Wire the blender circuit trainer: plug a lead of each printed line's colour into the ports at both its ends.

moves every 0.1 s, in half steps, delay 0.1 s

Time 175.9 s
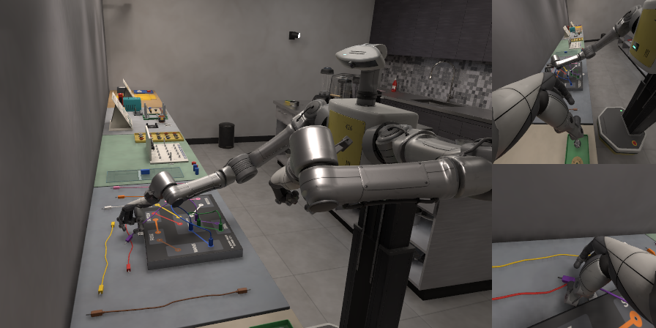C518 R399680568489594468406501534018t516526622i517575624m507547581r489543572e507628620 L539588442536589528561500421014t516471622i518427623m507453580r489457571e619550409

R502530502
R504520503
R502512502
hold
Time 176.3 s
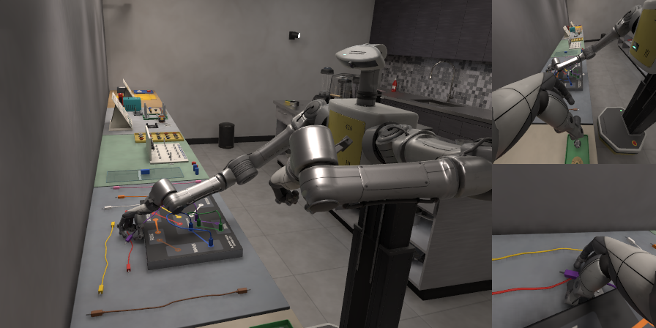C518 R399687567489594468406500534018t516526622i517575624m507547581r489543572e508629617 L539588442536589528561500421014t516471622i518427623m507453580r489457571e619550409

R502500502
hold
hold
R504500503t500502500i500498500
R504502503t501505500i501495500
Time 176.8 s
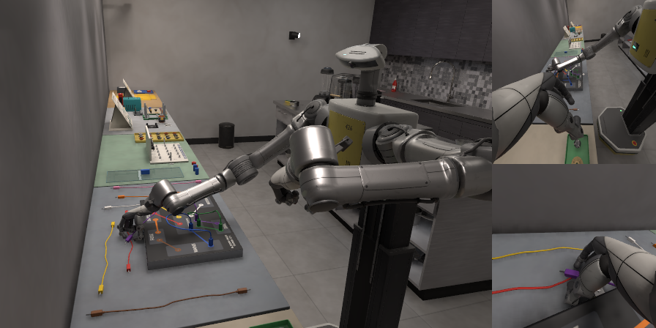C518 R399687567488594468406500535018t516526622i517575624m507547581r489543572e508629617 L539588442536589528561500421014t516471622i518427623m507453580r489457571e619550409

R502502502i501495500
Rt501505500i501495500
Rt501505500i501495500
Rt501505500i500495500
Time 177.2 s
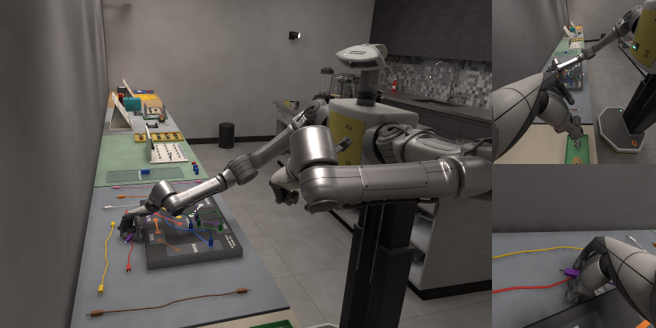C518 R399688567488594468406500535011t516531622i518570624m507547581r489543572e508629616 L539588442536589528561500421014t516471622i518427623m507453580r489457571e619550409

Rt501505500i500495500
Rt501505500i500495500
Rt501505500i501495500
Rt500501500i500499499
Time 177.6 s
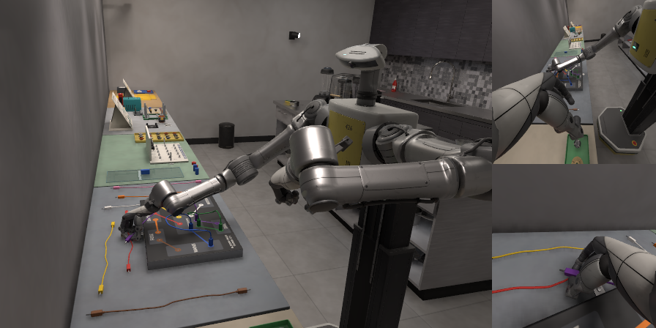C518 R399688567488594468406500535002t517537622i519564624m507547580r489543572e508629616 L539588442536589528561500421014t516471622i518427623m507453580r489457571e619550409

Rt501513495i502486493m500500498r500500498
Rt503526488i505474484m500500496r500500497
Rt505534481i508468476r500500497
Rt504533482i507469477m500500496r500500497
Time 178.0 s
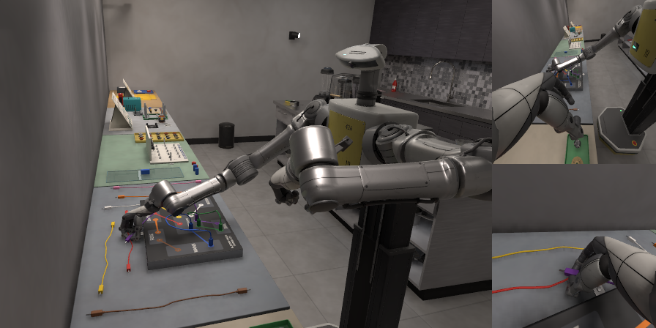C518 R399688567488594468406500535000t518539622i519562623m507547579r489543570e508629616 L539588442536589528561500421014t516471622i518427623m507453580r489457571e619550409

R504492503t504533482m500500497r500500497
R508472503t504532483m500500497r500500497
R513446506500496500500t504532483m500500497r500500497
R517418509504488499500t504532482m500500497r500501497
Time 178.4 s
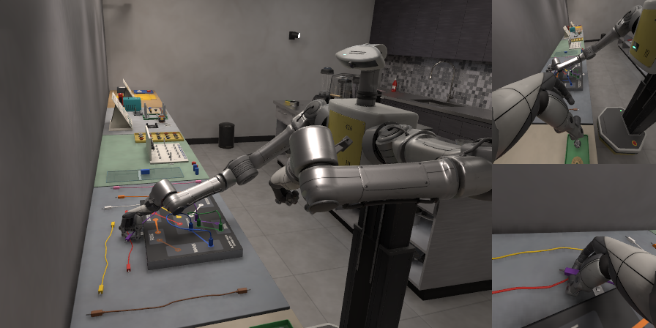C518 R399685567488594468406500535000t518540622i519562623m507547574r489543566e508629618 L539588442536589528561500421014t516471622i518427623m507453580r489457571e619550409

R521400508511478498500t504532482m500500497r500501497
R523392506519460495500t504532482m500500497r500501497e470452552
R525396507525446494500t504532482m500501497r500501497e462438552
R525404507529440497500t504532482e465434547
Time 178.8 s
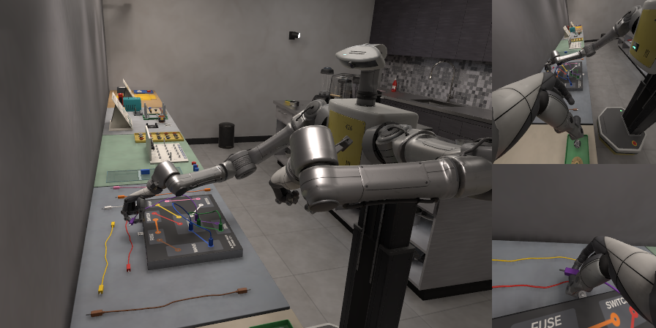C518 R404667569494596474402499519000t518540622i519562623m507547571r489544563e505625629 L539588443536589528561500421014t516471622i518427623m507453580r489457571e619550409

R528412505530440501500t504532482m500501498r500501499e472438542
R531420506530440505500t504532482m500501499r500502499
R537426509527440507500t504532482
R543436512527440509500t504532482
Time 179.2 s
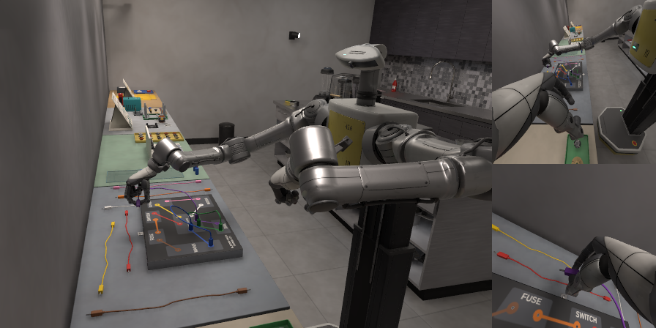C518 R409649570499600495403498476000t518540622i519562623m507548568r489546561e500613639 L539588442536589528561500421014t516471622i518427623m507453580r489457571e619550409

R547446512526440513500t504532482
R552460514524440514500t504532482
R560472517521440516500t504532482
R564480520519440520500t504532482
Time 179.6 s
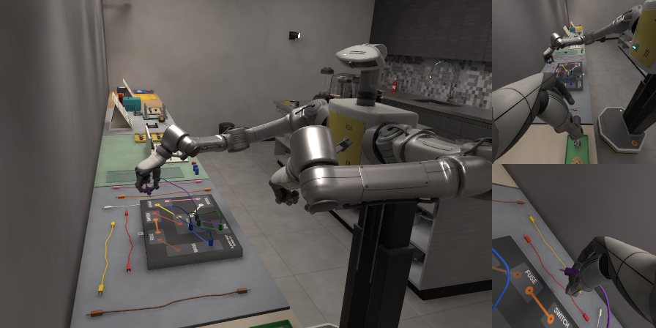C518 R419638573488599512422498437000t518540622i519562623m507549568r489547560e500604651 L539588442536589528561500421014t516471622i518427623m507453580r489457571e619550409

R564484520516440523500t504532482
R565486522514440525500t504532482
R565486522512442524500t504532482
R565486522508442526500t504532482
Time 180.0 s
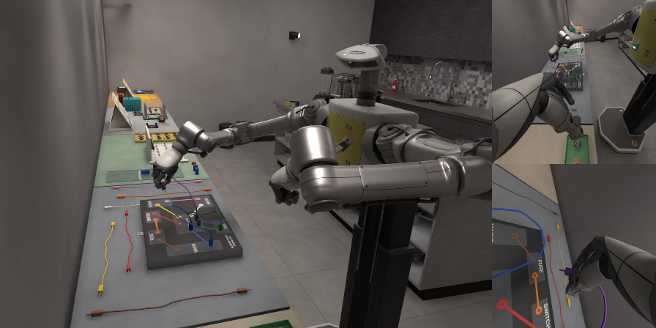C518 R431634577465593514457497410000t518540622i519562623m507549568r489547560e506600666 L539588443536589528561500421014t516471622i518427623m507453580r489457571e619550409

R565488524505442527500t504532482
R564486526501440527500t504532482
R564486528499442526500t504532482
R560488525495446526500t504532482
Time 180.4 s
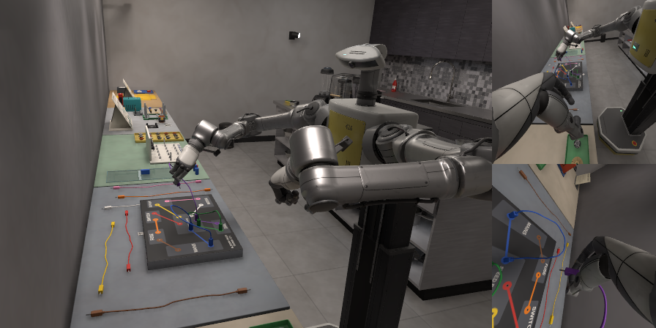C518 R443631581444583499498497400000t518540622i519562623m507549568r489547560e515593681 L539588443536589528561500421014t516471622i518427623m507453580r489457571e619551409

R557490524494450523500t504532482
R549490521494456519500t504532482
R543490520493462515500t504532482
R538490517492470513500t504532482
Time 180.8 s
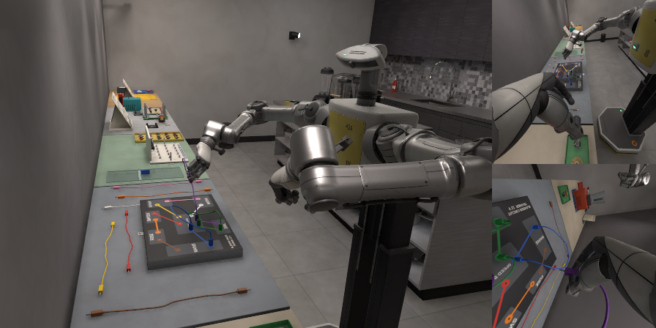C518 R455628584435571474534497406000t518540622i519562623m507549568r489547560e525579693 L539588443536589528561500421014t516471622i518427623m507453580r489457571e619551409

R534490516494474511500t504532482
R530492514494476509500t504532482
R528492511494478509500t504532482
R534492514492476509500t504532482
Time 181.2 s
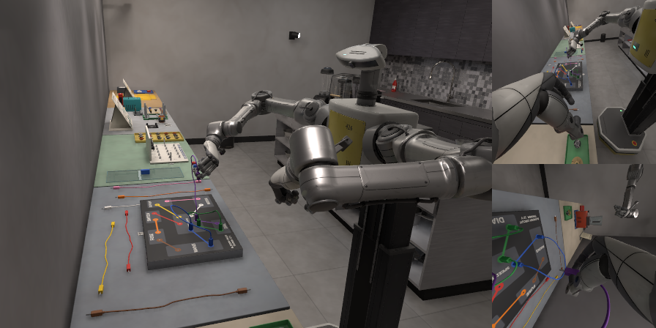C518 R462626587436564458553497415000t518540622i519562623m507549568r489547560e529569697 L539588443536589528561500421014t516471622i518427623m507453580r489457571e619551409

R540494517492472509500t504532482e524520514
R547500521490470510500t504532482e528526515
R551518519490472510500t504532482
R551558519493480507500t504532482
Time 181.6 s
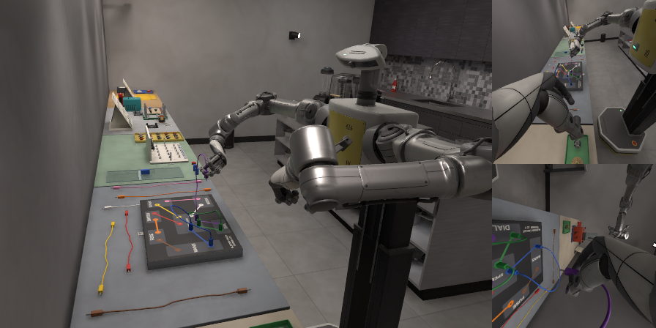C518 R470625589441556443568497427000t518540622i519562623m507549568r489547560e535572701 L539588443536589528561500421014t516471622i518427623m507453580r489457571e619551409

R544596516496490501500t504532482
R532620512498496500500t504532482e515582495
R521626508t504532482e510584488
R511620504t504532482e506582481
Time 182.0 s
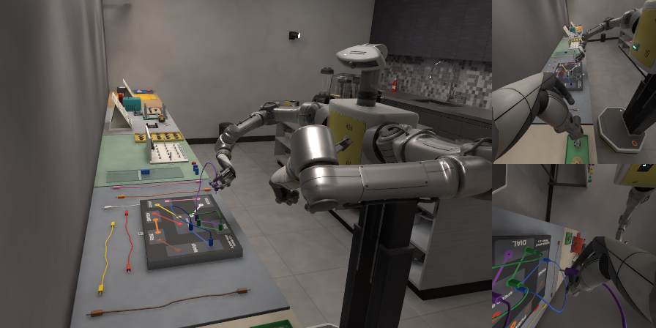C518 R480646592445552434575496434000t518540622i519562623m507549568r489547560e541590701 L539588443536589528561500421014t516471622i518427623m507453580r489457571e619551409

R510606502t504532482e504574478
R506576501t504532482e503554482
R504546503t504532482e500532488
R504526503t504532482e497518491
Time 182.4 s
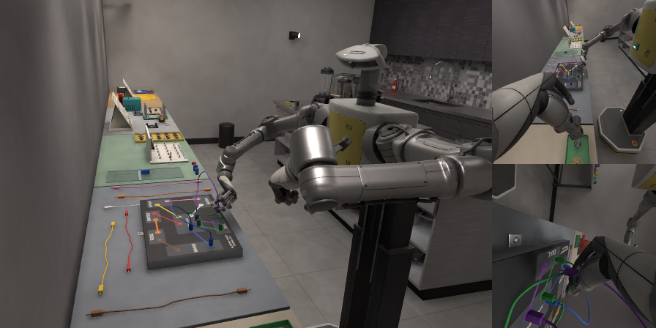C518 R481665592445552434575496434000t518540622i519562623m507549568r489547560e543601699 L539588443536589528561500421014t516471622i518427623m507453580r489457571e619551409

R502516500t504532482e497512493
Rt504532482e497506495
Rt504532482
R502498502t504532482
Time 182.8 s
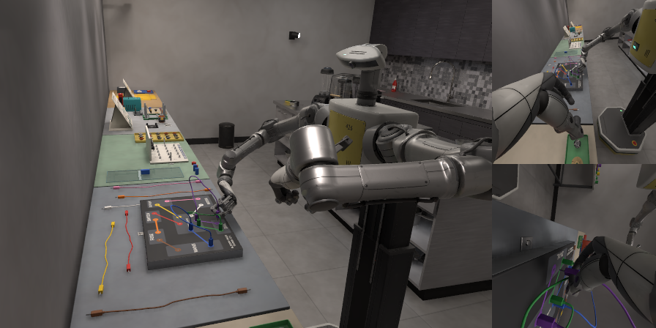C518 R481669592445552435575496434000t518540622i519562623m507549568r489547560e543604697 L539588443536589528561500421014t516471622i518427623m507453580r489457571e619551409

Rt504532482
Rt504532482
Rt504532482
Rt504532482
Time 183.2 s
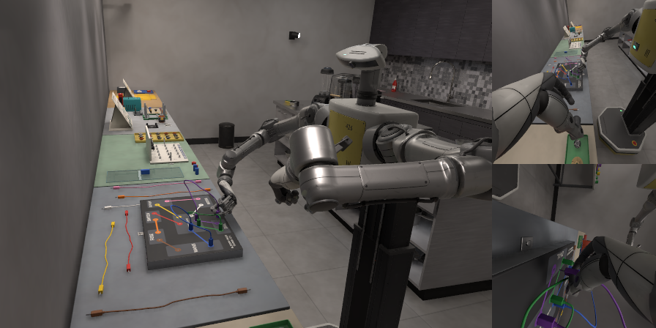C518 R481669593445552435575496434000t518540622i519562623m507549568r489547560e543604698 L539588443536589528561500421014t516471622i518427623m507453580r489457571e619551409

Rt504532482
R500504500498500500500t504532482
R500510500t504532482
R500512500t504532482
R500510502t504532482
R502508502t504532482
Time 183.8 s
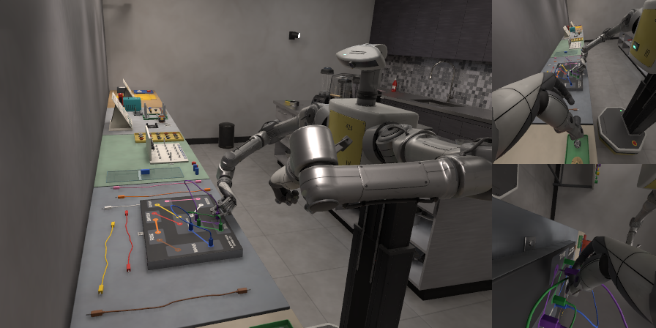C518 R481671592445552434575496434000t518540622i519562623m507549568r489547560e543606697 L539588443536589528561500421014t516471622i518427623m507453580r489457571e619551409

R502506500t504532482
R502506500t504532482
R502506500t504532482
R504506503t504532483
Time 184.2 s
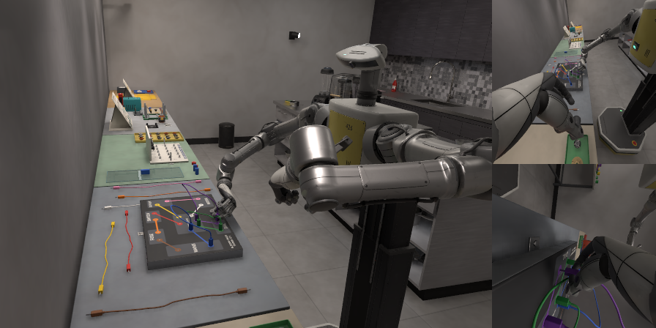C518 R481673592445552434575496434000t518540622i519562623m507549568r489547560e544607696 L539588443536589528561500421014t516471622i518427623m507453580r489457571e619551409

R504506503t504532483
Rt504532482
Rt504532482
Rt504532482
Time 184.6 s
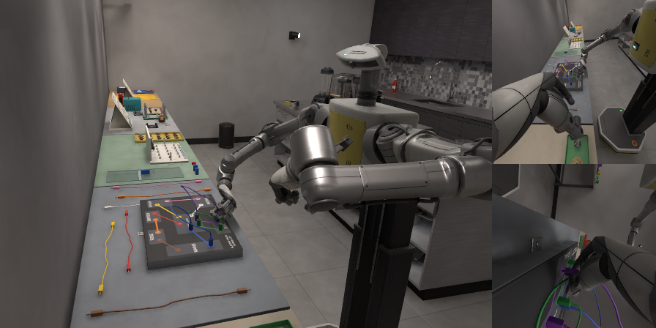C518 R481674592445552434575496434000t518540622i519562623m507549568r489547560e544608696 L539588443536589528561500421014t516471622i518427623m507453580r489457571e619551409

Rt504532482
Rt504532482
Rt504532482
R502506500t504532482
R502512500t504532482
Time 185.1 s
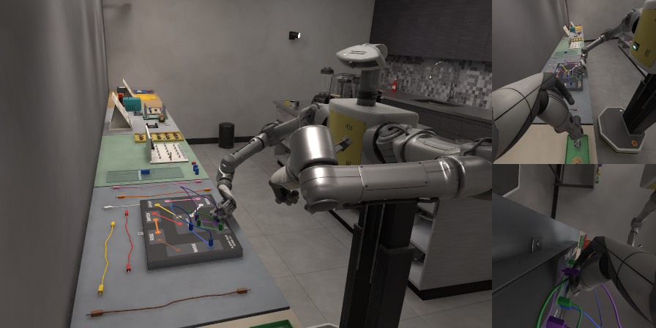C518 R481674592445552435575496434000t518540622i519562623m507549568r489547560e544608696 L539588443536589528561500421014t516471622i518427623m507453580r489457571e619551409

R500518500t504532482
R500522500t504532483
R500524500t504532483i507469478e494514489
R502522500t504532483
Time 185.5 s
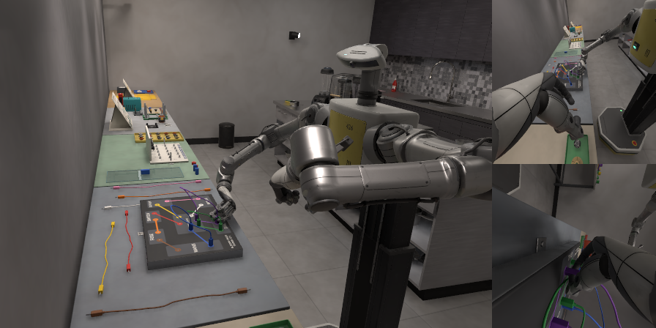C518 R480676592445552434575496434000t518540621i519562623m507549568r489547560e544610695 L539588443536589528561500421014t516471622i518427623m507453580r489457571e619551409

R502524500t504532483
Rt504532483
Rt504533483i507470479
R502520502498500498500t504533483
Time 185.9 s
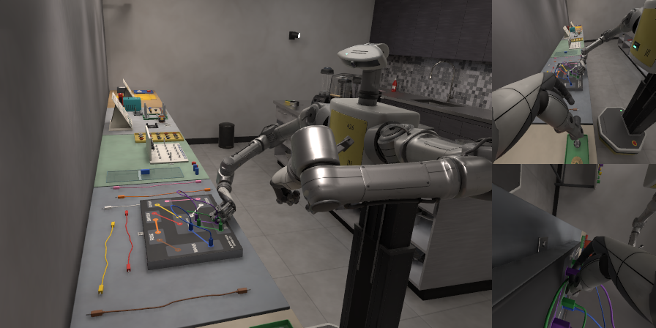C518 R480677592445552435575496434000t518540621i519562622m507549568r489547560e543610694 L540588442536589528561500421014t516471622i518427623m507453580r489457571e618551409

Rt504533483
Rt504533483
R502518502t504533483
R502510502t504533483
R504500503t504533483
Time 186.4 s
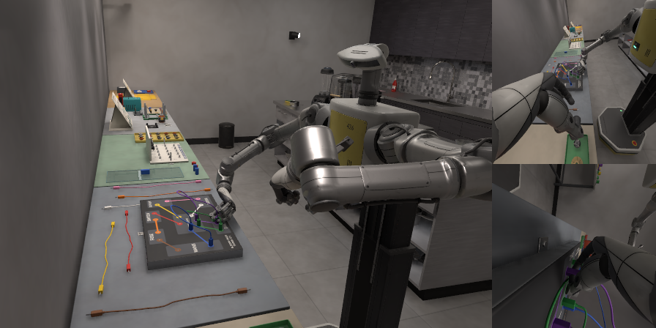C518 R480677592445552434575496434000t518539621i519562622m507549568r489547560e543611694 L540588442536589528561500421014t516471622i518427623m507453580r489457571e618551409

R504496501t504533483
R504496501t504533483
R504498501t504533483
R504502501t504533482
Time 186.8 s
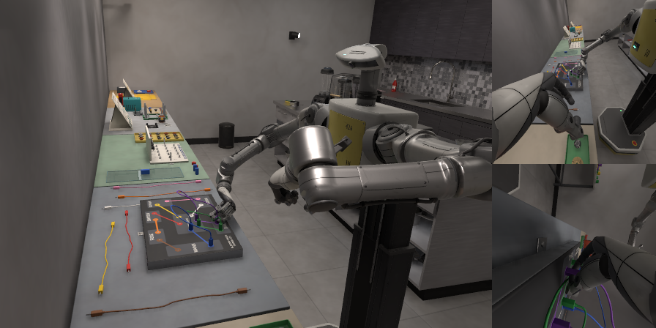C518 R480676592445552434575495434000t518540622i519562623m507549568r489547560e544610695 L539588443536589528561500421014t516471622i518427623m507453580r489457571e618551409

Rt504533482
Rt504533482
Rt504533482
Rt504533482
R502498500t504533482
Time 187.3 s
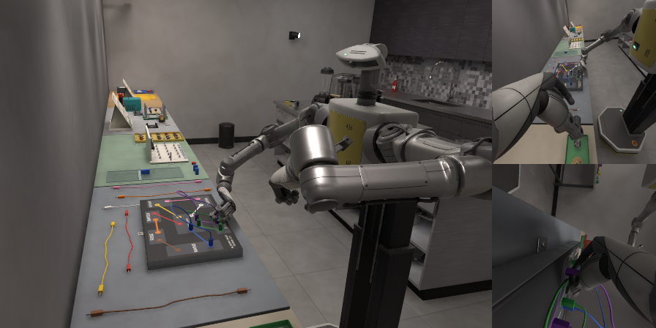C518 R480676592445552434575495434000t518540622i519562623m507549568r489547560e544610695 L539588443536589528561500421014t516471622i518427623m507453580r489457571e619551409

Rt504533482
Rt504533482
Rt504533482
Rt504532483
R502500500t503526487i506476484m500500502r500499502
R502502500t500507496i502493495m500499506r500499505
Rt498490500i499510500m500497509r500496508
R502502500t498486501i498514501m500499506r500499507
Rt497485501i497515501m499500507r500499506
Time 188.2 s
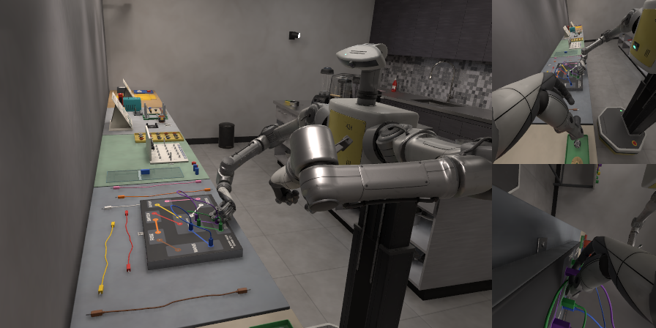C518 R480676592445552434575495434004t517536621i519565622m507546575r489544566e544610695 L539588443536589528561500421014t516471622i518427623m507453580r489457571e619550409

Rt498488501i499508501r500500504
Rt499493500i500502500
Ri500499500m500500501r500499501
hold
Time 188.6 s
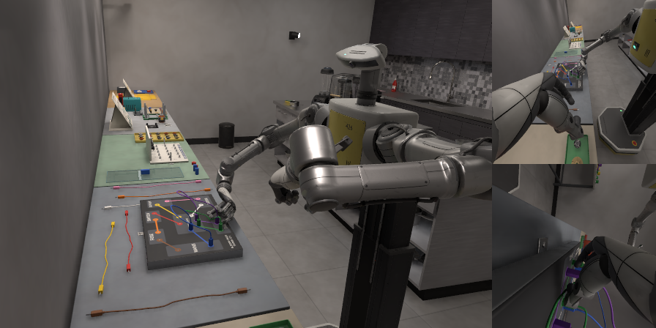C518 R481677592445552434575495434024t515522622i517577623m506547580r489544571e544611695 L539588443536589528561500421014t516471622i518427623m507453580r489457571e619551409

R502500502t500500501
Rt500502501
hold
R512486512t500503500
R524470525t500503499
R532440536
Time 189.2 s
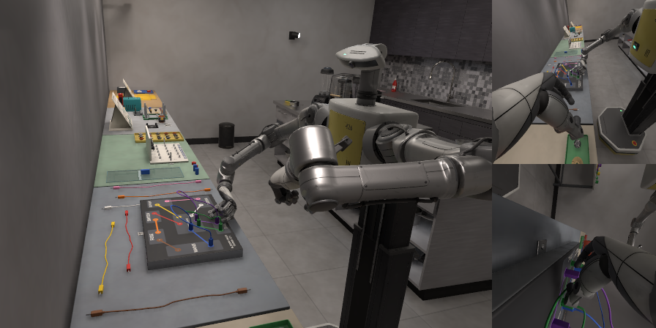C518 R483674594445552434575495434021t515524623i517576623m506547580r489543571e546608697 L539588443536589528561500421014t516471622i518427623m507453580r489457571e619551409

R535414541
R530390536t500501500e531420542
R522376526e526416535
R512382514507502493500e508410524
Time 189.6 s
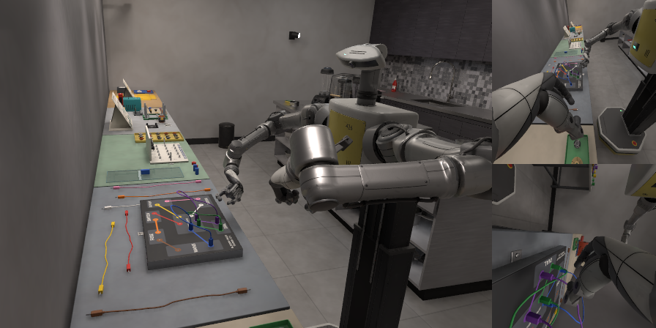C518 R489652602445552435575495434019t516526622i517576623m506547580r489543571e552590706 L539587443536589528561500421014t516471622i518427623m507453580r489457571e619551409

R506398503517506483500e480394509
R501418496525508476500
R499436496530510471500
R497446495532512467500
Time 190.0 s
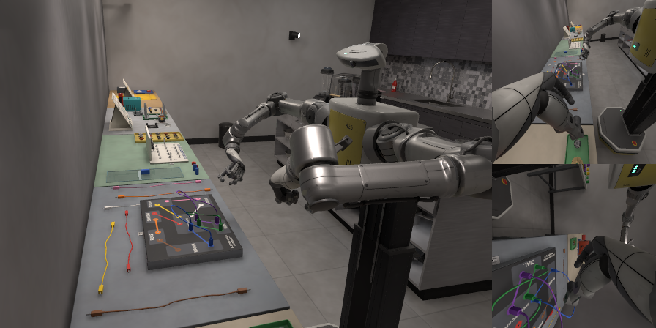C518 R489636602452571449570496429019t516526622i517576623m506547580r489543571e546567706 L539588443536589528561500421014t516471622i518427623m507453580r489457571e618550409

R496450497533514465500
R498450500533514461500
R496450499536516458500
R492452497537518454500
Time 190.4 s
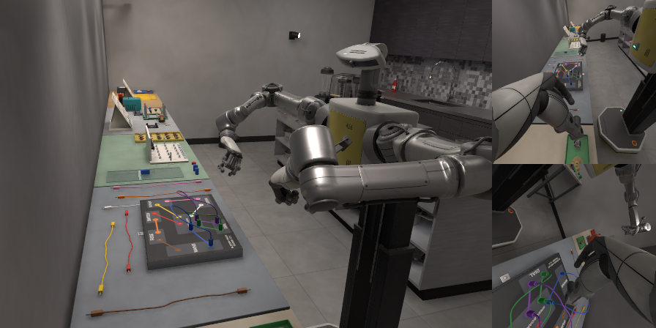C518 R489627603468590470562496422019t516526622i517576623m506547580r489543571e540561703 L539588443536589528561500421014t516471622i518427623m507453580r489457571e619550409

R489458496538518450500
R482470497536518448500
R478482500534520445500
R475492502531520443500
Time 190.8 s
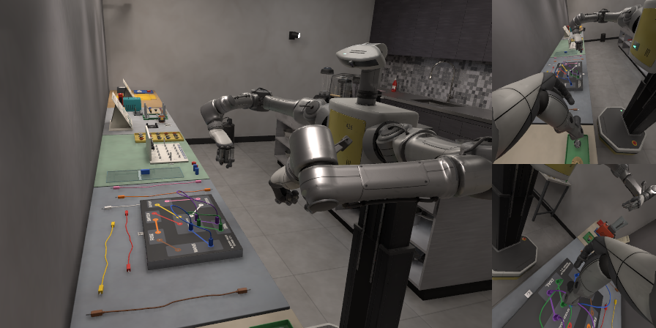C518 R487620603501600498550498414019t516526622i517576623m506547580r489543571e525567695 L539588443536589528561500421014t516471622i518427623m507453580r489457571e619550409

R473498503529518442500
R473502505526518446500
R475504506523518449500e448518442
R481504505518514458500e458504452
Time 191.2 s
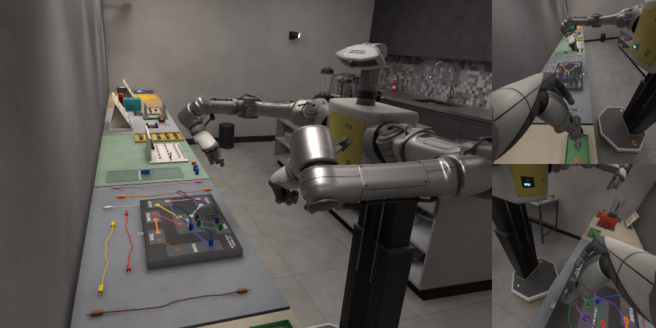C518 R482619604542590515537498407019t516526622i517576623m506547580r489543571e512574682 L539588443536589528561500421014t516471622i518427623m507453580r489457571e619550409

R487502504514510470500
R495500503507504485500
R502500502503502494500
hold
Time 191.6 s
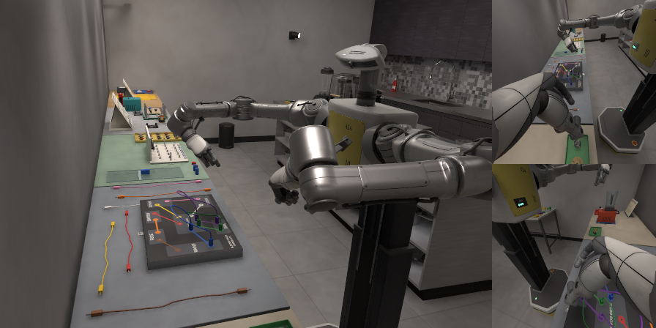C518 R480619605559579519531500405019t516526622i517576623m506547580r489543571e506575675 L539588443536589528561500421014t516471622i518427623m507453580r489457571e619550409

hold
hold
B500496500
B500486500
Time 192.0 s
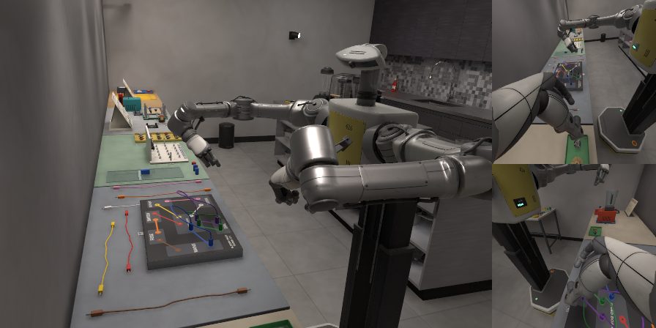C518 R481619605559578519531500405019t516526622i517576623m506547580r489543571e506575676 L539588443536589528561500421014t516471622i518427623m507453580r489457571e619551410

B500474500
B499463499
B499454499
B499445499
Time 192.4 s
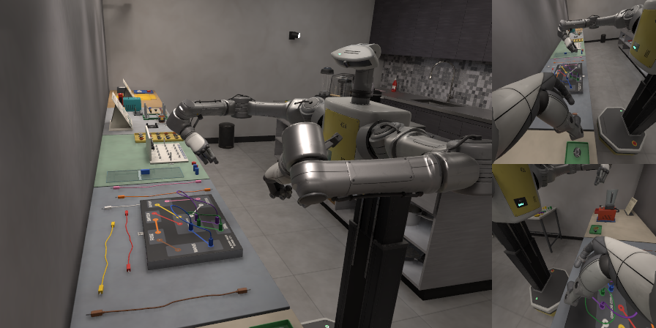C518 R477619616559578519531500405019t516526622i517576623m506547580r489543571e503575685 L535588454536589528561500421014t516471622i518427623m507453580r489457571e616550419

B500439499
B499435499
B499432499
B499433499
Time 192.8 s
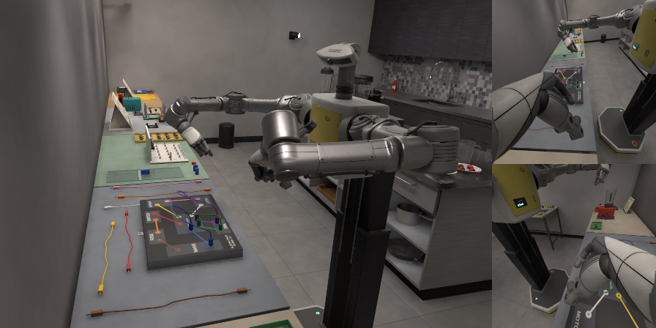C518 R469620642559578519530500405019t516526622i517576623m506547580r489543571e496575709 L527588480536589528561500421014t516471622i518427623m507453580r489457571e608551443

B499435498
B499440498
B500445499
B500453500
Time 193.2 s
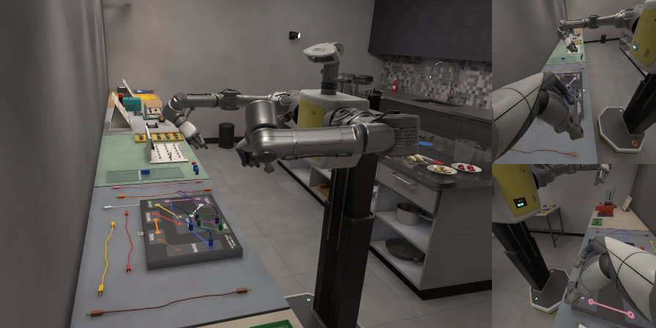C518 R461620672559578518530500405019t516526622i517576623m506547580r489543571e487575741 L518587509536589527560500420014t516471622i518427623m507453580r489457571e598551474

B499463499
B499475499
B500487500
hold
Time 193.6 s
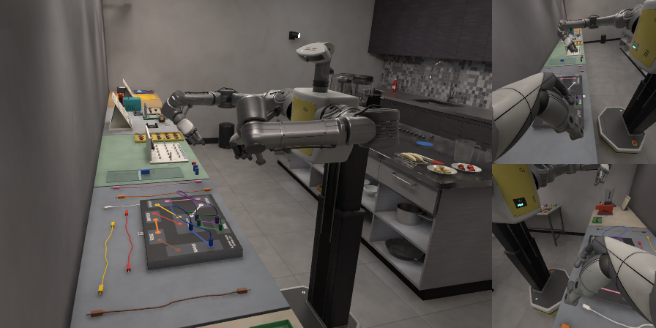C518 R457620683559578518530499405019t516526622i517576623m506547580r489543571e484575752 L514587521536589527560500420014t516471622i518427623m507453580r489457571e594551485

hold
hold
hold
hold
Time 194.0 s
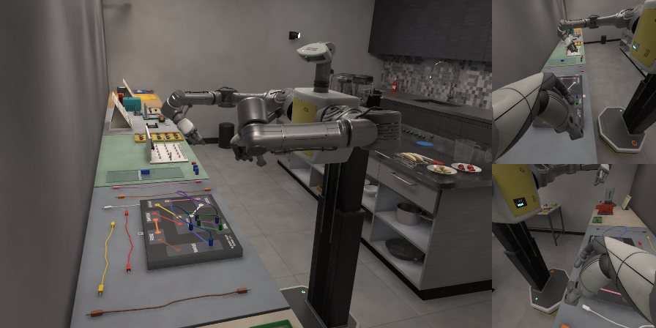C518 R458619682559578519530500405019t516526622i517576623m506547580r489543571e483575752 L515588519536589528560500420014t516471622i518427623m507453580r489457571e594551486

R496516511
R491536515
R484560520
R479580527
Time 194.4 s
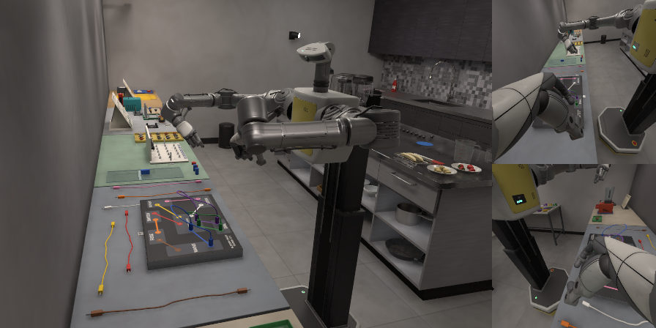C518 R455627685559578518530500405019t516526622i517576623m506547580r489543571e483578752 L515588520536589527560500420014t516471622i518427623m507453580r489457571e594551486

R474596534
R473606536
R481608535e489550470
R490612533e495552471
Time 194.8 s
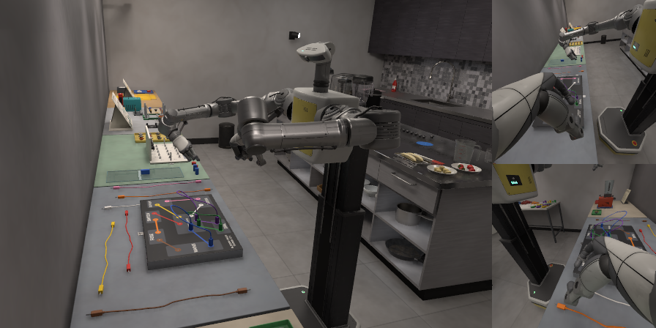C518 R450646691560578518530499404019t516526622i517576623m506547580r489543571e483587748 L515588520536589527560500420014t516471622i518427623m507453580r489457571e594550486

R508614526e500556476
R523612520e509556483
R530604516e511552486
R528592511e511546486
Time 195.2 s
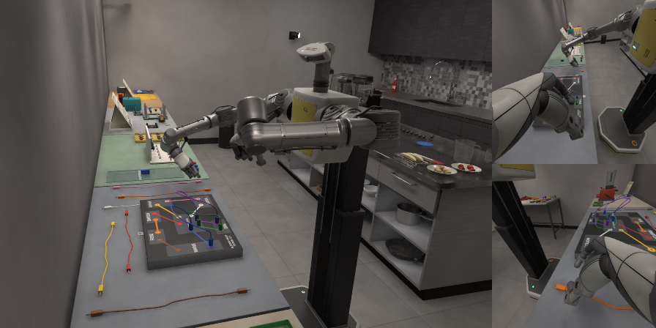C518 R452670696560578518530500405019t516526622i517576623m506547580r489543571e483598745 L515588520536589527560500420014t516471622i518427623m507453580r489457571e594550486

R523566508
R517542505500498502500
R509522504
R508514503
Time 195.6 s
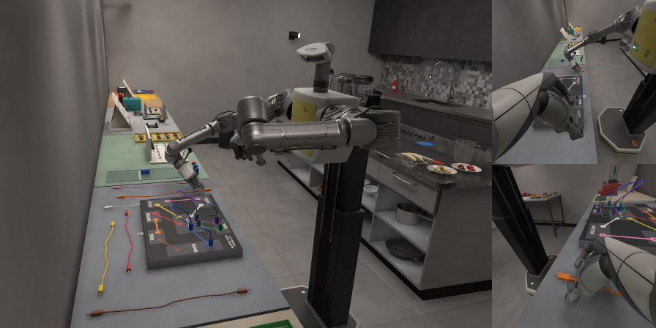C518 R456683697559578519530499405019t516526622i517576623m506547580r489543571e486605743 L515588520536589527560500420014t516471622i518427623m507453580r489457571e594551486

R504506501
hold
R502498500
hold
R504500503t500501500i500499500
